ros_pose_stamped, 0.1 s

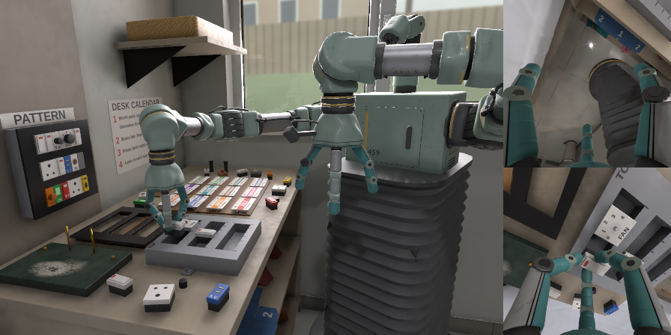R 640 -308 80, 0 0 -100, -49 87 0, 21, tips 0 -16 146, 18 11 146, -16 9 147. L 489 56 198, 0 0 -100, 0 -100 0, 142, tips 0 82 147, 71 -41 147, -71 -41 147. Base. Camera 1016 361 398, -68 -69 -24, -70 71 -3
right_pose: {position: {x: 0.6400, y: -0.3082, z: 0.0803}, orientation: {x: 0.253, y: -0.968, z: -0.001, w: 0.000}}
right_gripper: {position: 0.0214}
right_thumb: {thumb_x: 0.0000, thumb_y: -0.0164, thumb_z: 0.1457}
right_index: {index_x: 0.0183, index_y: 0.0107, index_z: 0.1464}
right_middle: {middle_x: -0.0162, middle_y: 0.0088, middle_z: 0.1469}
left_pose: {position: {x: 0.4891, y: 0.0557, z: 0.1983}, orientation: {x: -1.000, y: -0.001, z: 0.001, w: 0.001}}
left_gripper: {position: 0.1421}
left_thumb: {thumb_x: 0.0000, thumb_y: 0.0820, thumb_z: 0.1466}
left_index: {index_x: 0.0711, index_y: -0.0410, index_z: 0.1465}
left_middle: {middle_x: -0.0711, middle_y: -0.0410, middle_z: 0.1465}
base: {forward: 0.0000, left: 0.0000, turn_left: 0.000}

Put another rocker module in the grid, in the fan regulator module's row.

right_pose: {position: {x: 0.6385, y: -0.3085, z: 0.0790}, orientation: {x: 0.253, y: -0.967, z: 0.000, w: 0.001}}
right_gripper: {position: 0.0068}
right_thumb: {thumb_x: 0.0000, thumb_y: -0.0099, thumb_z: 0.1427}
right_index: {index_x: 0.0055, index_y: 0.0061, index_z: 0.1412}
right_middle: {middle_x: -0.0033, middle_y: 0.0035, middle_z: 0.1409}
left_pose: {position: {x: 0.4894, y: 0.0559, z: 0.1980}, orientation: {x: -1.000, y: 0.000, z: 0.001, w: 0.001}}
base: {forward: 0.0000, left: 0.0000, turn_left: 0.001}
